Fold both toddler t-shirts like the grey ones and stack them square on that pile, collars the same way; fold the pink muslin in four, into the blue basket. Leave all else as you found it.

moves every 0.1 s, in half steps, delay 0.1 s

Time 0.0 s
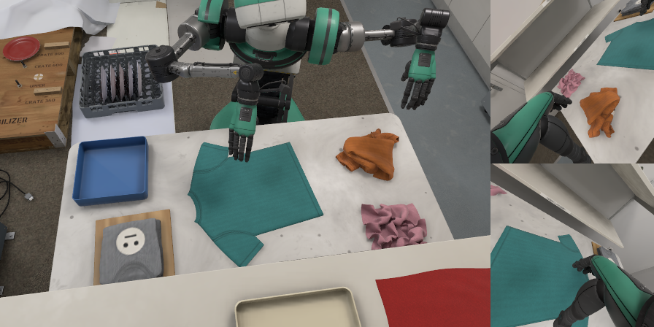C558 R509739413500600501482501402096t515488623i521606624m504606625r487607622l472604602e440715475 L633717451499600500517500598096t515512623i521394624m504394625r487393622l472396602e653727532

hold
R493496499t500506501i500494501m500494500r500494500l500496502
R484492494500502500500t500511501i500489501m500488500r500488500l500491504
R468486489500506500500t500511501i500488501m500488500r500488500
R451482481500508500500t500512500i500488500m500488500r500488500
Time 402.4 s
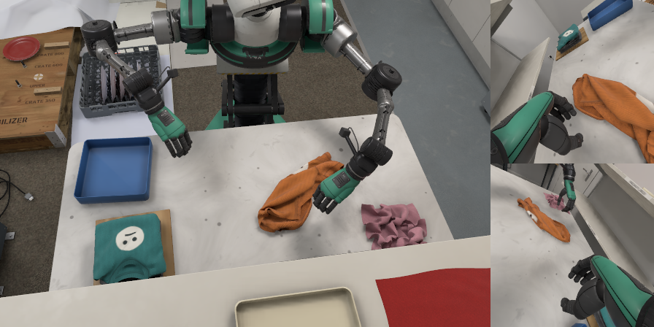C558 R455732408500600500574500433040t515520624i521574625m504574625r487575621l472577609e389702489 L566749371504600502588496547035t515478624i521428625m504428625r488428622l472425609e614715457

R458494509500496500500 L453524494501520497500
R458492509500496500500 L454528495501522497500
R458492509500496500500 L455530495500522496500
R459492511501496502500 L458530496500520496500
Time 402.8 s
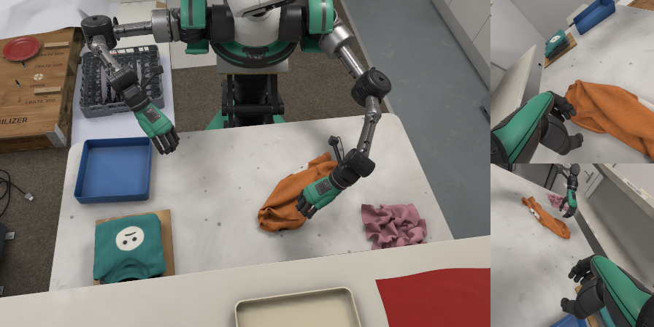C558 R446730409500600499576499435040t515520624i521574625m504574625r487575621l472577609e388702495 L556755370506600502594493532035t515478624i521428625m504428625r488428622l472425609e605717452

R463492511503496501500 L463528497501518497500
R467494509502496499500 L470526497501516497500
R477496507 L479518497501512497500
R485496505500498500500 L486512498501508497500
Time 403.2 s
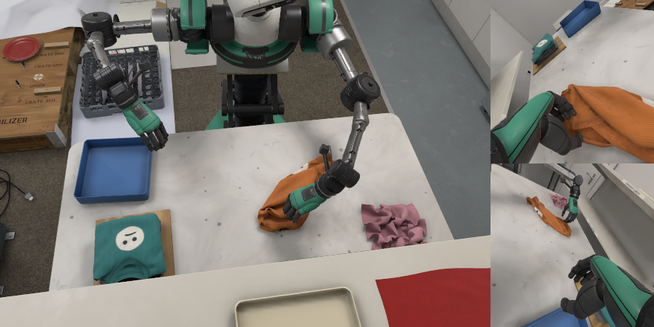C558 R438729411500600500578500437040t515520624i521574625m504574625r487575621l472577609e387702499 L548761369509600502598490520035t515478624i521428625m504428625r488428622l472425609e596718448

R493498503
L498500501
hold
R500498500
hold
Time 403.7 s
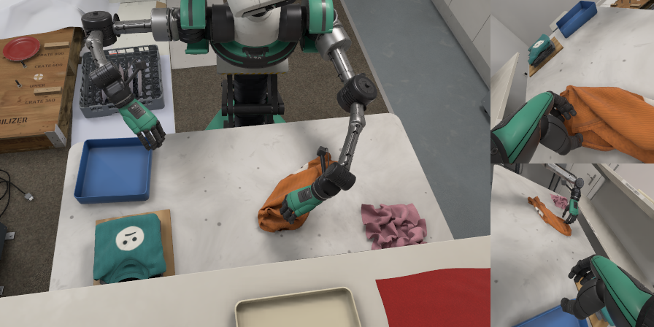C558 R436729412500600500578500438040t515520624i521574625m504574625r487575621l472577609e387702500 L547762369510599502598489517035t515478624i521428625m504428625r488428622l472425609e594718447

L500502500
hold
L501504502
L501508502
L500510500
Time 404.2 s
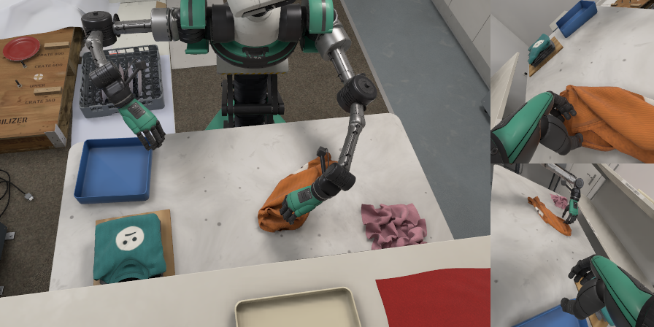C558 R436729412500600500578500438040t515520624i521574625m504574625r487575621l472577609e387702500 L547763369510599502598489517035t515478624i521428625m504428625r488428622l472425609e594718447

L500510500
L500510500
L500510500498500501500
L498510501
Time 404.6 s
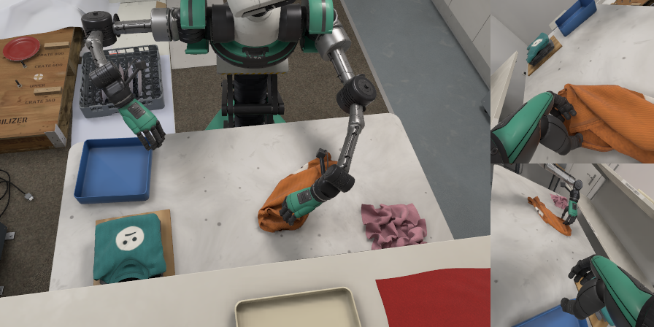C558 R436729412500600500578500438040t515520624i521574625m504574625r487575621l472577609e387702500 L547765369510599502598489517035t515478624i521428625m504428625r488428622l472425609e593719447

L501510502
L500510500
L500510500
L498510501
